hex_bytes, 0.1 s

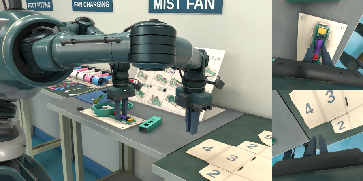R 165 354 827, 0 100 0, 52 0 -86, 10. L -62 425 1136, 0 100 0, -72 0 -70, 25. Base. Camera 452, 0 27 96, 100 0 0

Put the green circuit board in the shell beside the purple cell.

800800800800800800E7F7FF8017E98028007E4B86800800800
